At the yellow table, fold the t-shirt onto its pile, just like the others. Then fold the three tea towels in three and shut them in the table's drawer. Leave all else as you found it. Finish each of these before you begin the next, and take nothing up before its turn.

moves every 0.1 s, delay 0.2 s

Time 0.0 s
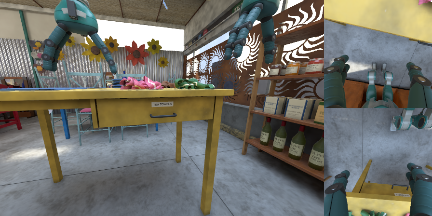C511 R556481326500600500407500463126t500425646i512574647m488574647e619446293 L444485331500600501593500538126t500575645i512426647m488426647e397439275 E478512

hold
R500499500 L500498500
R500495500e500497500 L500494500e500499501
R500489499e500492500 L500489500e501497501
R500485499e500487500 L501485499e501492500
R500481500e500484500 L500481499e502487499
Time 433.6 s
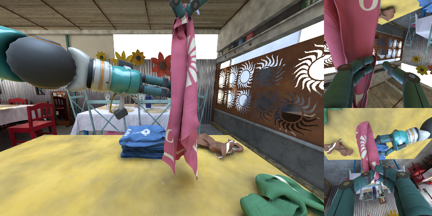C510 R509460316475585546404484478000t500488644i512501644m488500646e587449279 L501500329580517558441501581016t500516646i512484647m488484647e387471269 E500510

Lt500495500i500505500m500505500
Lt500495500i500505500m500505500
Lt500495500i500505500m500505500
Lt500495500i500505500m500505500
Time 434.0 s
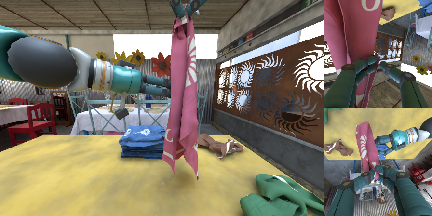C510 R509460316475585546404484478000t500488644i512501644m488500646e587449279 L501500329579517558441501581003t500510646i512491647m488490647e387471269 E500510

Lt500495500i500505500m500505500
Lt500495500i500506500m500505500
Lt500495500i500506500m500505500
Lt500498499i500502499m500502499
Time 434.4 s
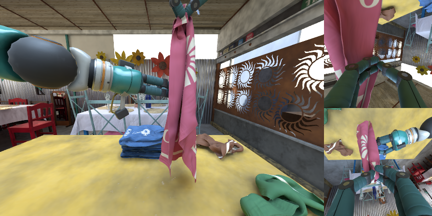C510 R509460316475585546404484478000t500488644i512501644m488500646e587449279 L501500329580517558441501581000t500505646i512496647m488495647e387471269 E500510

Lt500488494i500510495m500509496
Lt500479488i500517491m500516492
Lt500474484i500521488m500521489
Li500520489
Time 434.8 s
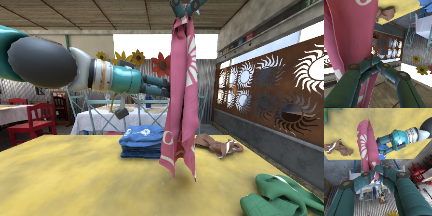C510 R509460316475585546404484478000t500488644i512501644m488500646e587449279 L501500329580517558441501581000t500502645i512498647m488497646e387471269 E500510

Lm500518490
hold
hold
hold
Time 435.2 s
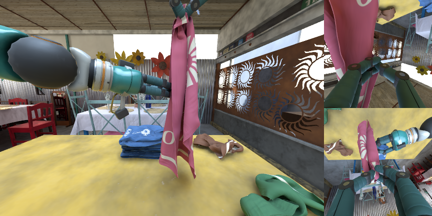C510 R509460316475585546404484478000t500488644i512501644m488500646e587449279 L501500329580517558441501581000t500500644i512499646m488499646e387471269 E500510

hold
hold
hold
hold
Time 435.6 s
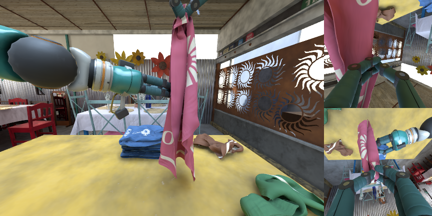C510 R509460316475585546404484478000t500488644i512501644m488500646e587449279 L501500329580517558441501581000t500500644i512499646m488499646e387471269 E500510

hold
hold
hold
hold
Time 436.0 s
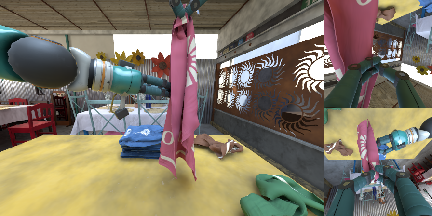C510 R509460316475585546404484478000t500488644i512501644m488500646e587449279 L501500329580517558441501581000t500500644i512499646m488499646e387471269 E500510

hold
hold
L499500499500502500500
L496500499500504500500t500486490i500512493m500511493
L493500499500507500500t500505498i500494499m500494499
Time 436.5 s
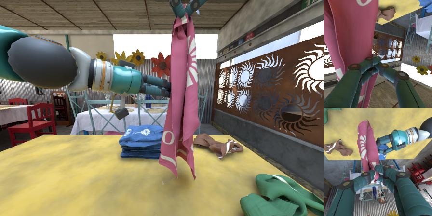C510 R509460316475585546404483478000t500488644i512501644m488500646e587449279 L501500329581517556443500582000t500500644i512499646m488499646e387472269 E500510

R500500500 L491500498501510500500t500517500i500484500m500485500
L489500497500512500500t500522501i500478500m500478501
L488499496500514500500t500520502i500482501
L487499496500515500500i500489501
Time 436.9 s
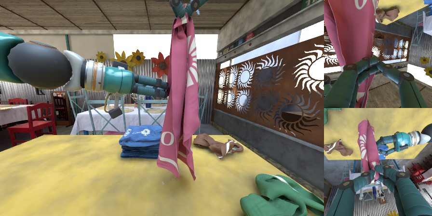C510 R510460316475585546404483478000t500488644i512501644m488500646e587449279 L497499328588518544456500590019t500518645i512482646m488482646e383475265 E500510

L487500496500515500500
L488500497500513499500
L491500497500511499500
L493500498500509500500
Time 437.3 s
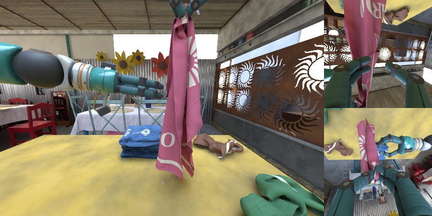C510 R510460316475585546404483478000t500488644i512501644m488500646e587449279 L492499326595517527473500596034t500526645i512475647m488475646e380481262 E500510

L496499499500506500500
L498500499
hold
hold
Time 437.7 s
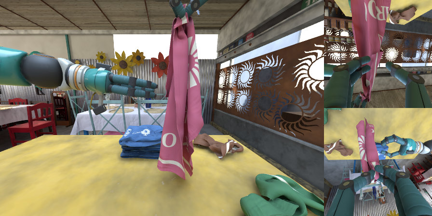C510 R510460316475585546404483478000t500488644i512501644m488500646e587449279 L490499325597517517482500598034t500526645i512475647m488475646e381483262 E500510

hold
hold
hold
hold
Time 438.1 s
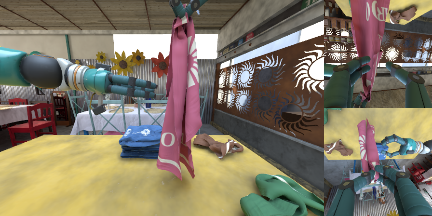C510 R510460316475585546404484478000t500488644i512501644m488500646e587449279 L490499325597517518482500598034t500526645i512475647m488475646e381483262 E500510

hold
hold
hold
hold
hold
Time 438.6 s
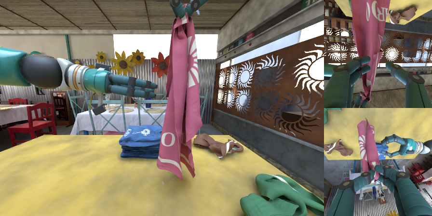C510 R510460316475585546404484478000t500488644i512501644m488500646e587449279 L490499325597517518482500598034t500526645i512475647m488475646e381483262 E500510

hold
hold
hold
hold
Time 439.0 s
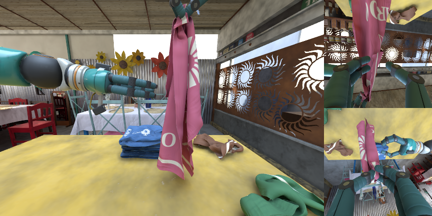C510 R510460316475585546404484478000t500488644i512501644m488500646e587449279 L490499325597517518482500598034t500526645i512475647m488475646e381483262 E500510

R500500500500500498500
R501500500500501496500 L500500499500499500500
R501500501501501494500 L500499498500497500500
R500499501501501493500e494486497 L500499497500496500500
R500499501501501491500e493479495 L500499496500495500500
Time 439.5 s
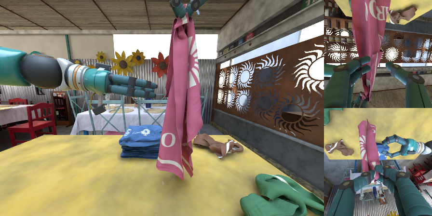C510 R510460316480586547403489479000t500488644i512501644m488500646e586447279 L490499325597517520480500598034t500526645i512475647m488475646e380482262 E500510

R501500501502502488500e491477494 L501500495500494500500
R502501501502502487500e488478494 L501500495500493500500
R501499501501502488500e487477492 L500498496500494500500
R501500501501502488500e486478492 L500499495500494500500
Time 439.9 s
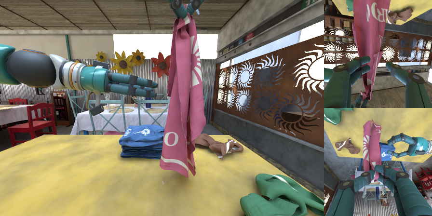C510 R511460316495587549402505481000t500488644i512501644m488500646e582438277 L490499323594517528471500596034t500526645i512475647m488475646e378480260 E500510

R501501501501502487500e485479493 L501500495500493500500
R501501501501502487500e485481493 L501499496500493500500
R501500501502502488500e484481492 L500498496500494500500
R502499501502502488500e484480490 L500497495500494500500
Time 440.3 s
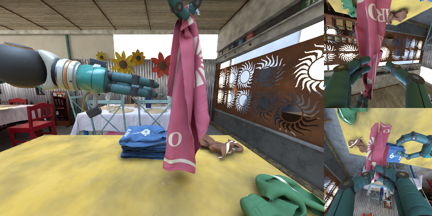C510 R512460317511586550404522484000t500488644i512501644m488500646e575429274 L490499322592517536463500593034t500526645i512475647m488475646e376478258 E500510

R502502501501502487500e481482491 L501500495500494500500
R501501501501502487500e481484491 L501499496500494500500
R501500501502501488500e481485491 L500499496500494501500
R501501502501501490500 L500499496500494501500
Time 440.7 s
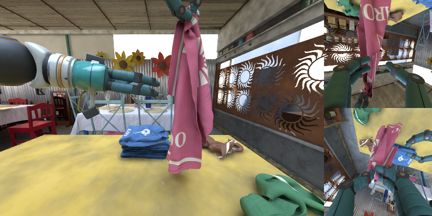C510 R513460318528581551409540487000t500488644i512501644m488500646e567421270 L491498320588517544455500589034t500526645i512475647m488475646e376474257 E500510

R501501501501501492500e486492495 L500500497500495500500
R501500501501501493500 L500500498500497500500
R501500500501501495500e493494495 L500500498500498500500
hold
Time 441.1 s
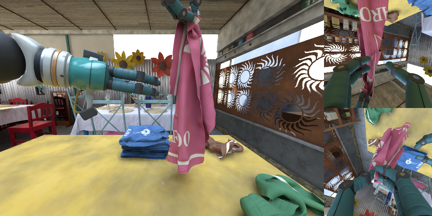C510 R514460318542575552416554490000t500488644i512500644m488500646e561417267 L490498318584517552448500585034t500526645i512475647m488475646e376471257 E500510

hold
L501500500
hold
hold
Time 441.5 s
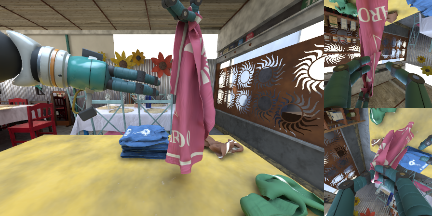C510 R514460318543574552417555491000t500488644i512500644m488500646e561416266 L490498318583517552447500585034t500526645i512475647m488475646e376471257 E500510

hold
hold
hold
hold
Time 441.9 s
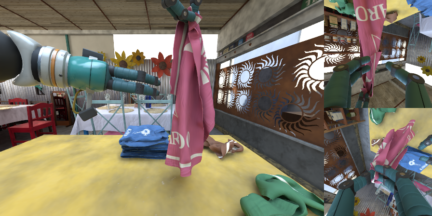C510 R514460318543574552417555491000t500488644i512500644m488500646e561416266 L491498318583517552447500585034t500526645i512475647m488475646e376471257 E500510

hold
hold
hold
hold
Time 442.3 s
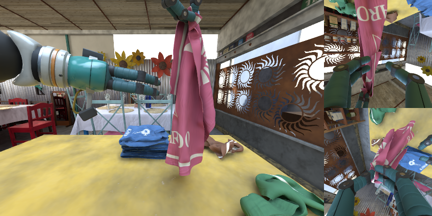C510 R514460318543574552417555491000t500488644i512500644m488500646e561416266 L491498318583517552447500585034t500526645i512475647m488475646e376471257 E500510

hold
hold
L501500499500499500500i500501500
L503500498500498500500t500495499i500505499m500504499
L505499497500497500500t500497500i500503500m500503500
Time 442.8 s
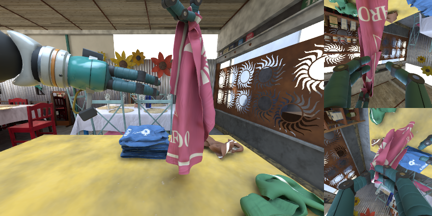C510 R514460318543574552417555491000t500488644i512500644m488500646e561416266 L491498318583517553446500584034t500526645i512475647m488475646e376471257 E500510

L506499497500495500500t500493499i500506499m500505499
L508500496500494500500t500500501i500500501m500501501e509492510
L510500496500493500500i500499501e512492512
L511499497500491500500i500498501e514495514
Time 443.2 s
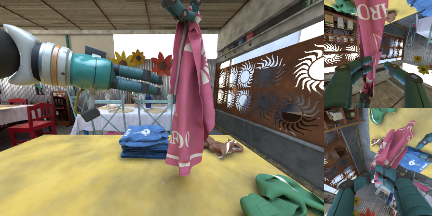C510 R514460318543574552417555491000t500488644i512500644m488500646e561416266 L493497317579517558441500581024t500521645i512480646m488479646e378468260 E500510

L511499498500490500500i500499500
L511501499500491500500
L510500500500493500500
L509500503500496501500
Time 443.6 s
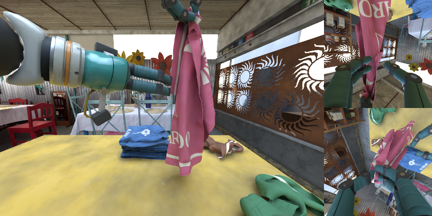C510 R514460318543574552417555491000t500488644i512500644m488500646e561417266 L498497316571517568431500572028t500523646i512478647m488478647e385468267 E500510

L508500505
L507500507500499500500
L506500508
L505500510
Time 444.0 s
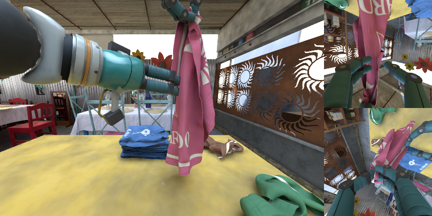C510 R514460318543574552417555491000t500488644i512500644m488500646e561417266 L502497319568517571428500569028t500523646i512478647m488478647e390468271 E500510

L504500510
L503500508
L502500506
L501500505
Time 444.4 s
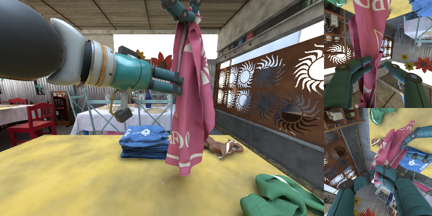C510 R514460318543574552417555491000t500488644i512500644m488500646e561417266 L503497322568517571428500569028t500523646i512478647m488478647e392469272 E500510

L501500504
hold
hold
hold
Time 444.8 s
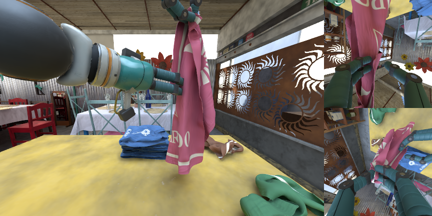C510 R514460318543574552417555491000t500488644i512500644m488500646e561417266 L504497324568517571428500569028t500523646i512478647m488478647e392469273 E500510

hold
hold
hold
hold
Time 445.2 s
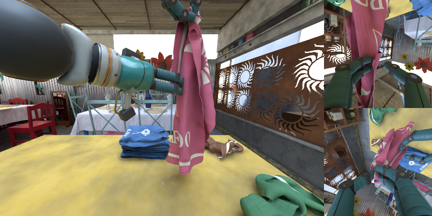C510 R514460318543574552417555491000t500488644i512500644m488500646e561417266 L504497324568517571428500569028t500523646i512478647m488478647e392469273 E500510

hold
hold
hold
hold
hold
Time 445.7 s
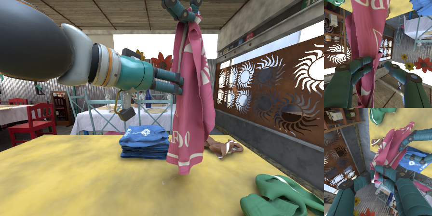C510 R514460318543574552417555491000t500488644i512500644m488500646e561417266 L504497324568517571428500569028t500523646i512478647m488478647e392469273 E500510

Lt500495500i500506500m500506500
hold
Lt500494500i500506500m500506500
Lt500494500i500506500m500506500
Lt500495500i500506500m500506500
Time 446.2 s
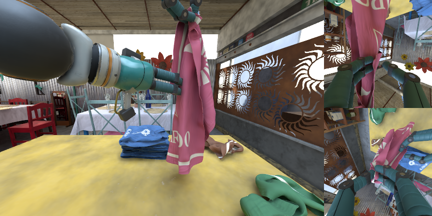C510 R514460318543574552417555491000t500488644i512500644m488500646e561417266 L504497324568517571428500569016t500517646i512484647m488484647e392469273 E500510

Lt500494500i500506500m500506500
Lt500494500i500506500m500506500
Lt500494500i500506500m500506500
Lt500494499i500507499m500506499
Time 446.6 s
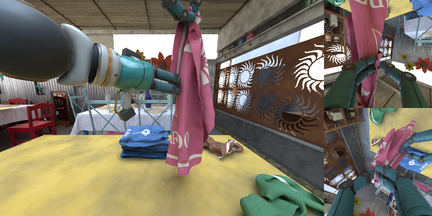C510 R514460318543574552417555491000t500488644i512500644m488500646e561417266 L504497324568517571428500569004t500511646i512490647m488490647e392469273 E500510

Lt500494499i500507499m500507499
L501500499t500495500i500506500
Lt500497499i500503499m500503499
L502500499t500486493i500512494m500512494
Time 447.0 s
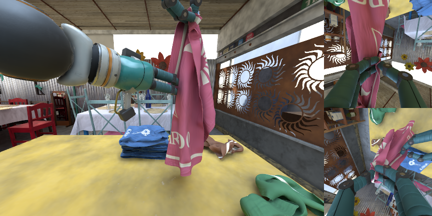C510 R514460318543574552417555491000t500488644i512500644m488500646e561417266 L504497324568517571428500569000t500507647i512495648m488494648e392469273 E500510

L502500499t500477487i500519490m500520490
Lt500473484i500522488m500523488
L501500499
L501500499
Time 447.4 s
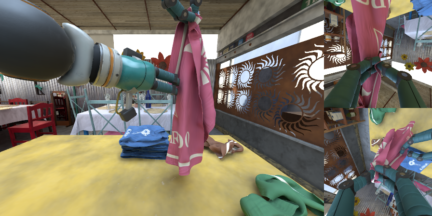C510 R514460318543574552417555491000t500488644i512500644m488500646e561417266 L504497323568517571428500569000t500504645i512498647m488495647e393469273 E500510

L501500499
hold
hold
hold
hold
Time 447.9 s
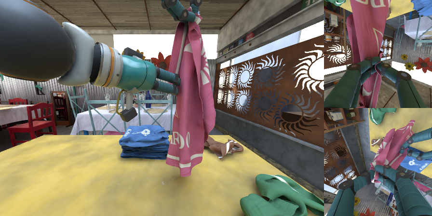C510 R514460318543574552417555491000t500488644i512500644m488500646e561417266 L505497323568517571428500569000t500504645i512498647m488495648e393469273 E500510

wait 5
Le497514499
L501500500e494529498
Le495535497
Le496535495
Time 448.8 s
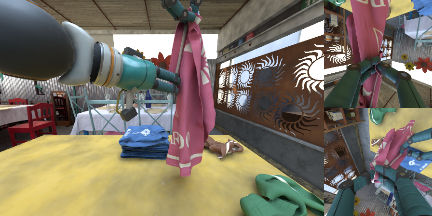C510 R514460318543574552417555491000t500488644i512500644m488500646e561417266 L505497323568517571428500569000t500504645i512498647m488495648e392475273 E500510

R500499500 Le498536494
Le500537494
L500500500e502538493
Le504538493
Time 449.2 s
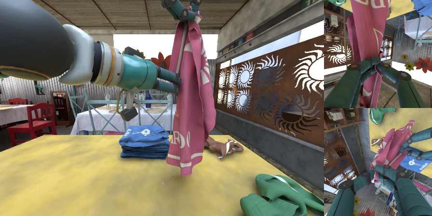C510 R514460318543574552417555491000t500488644i512500644m488500646e561417266 L505497323568517571428500569000t500504645i512498647m488495648e391490271 E500510

Le507538492
Le510540491
Le513539490
Le516539489
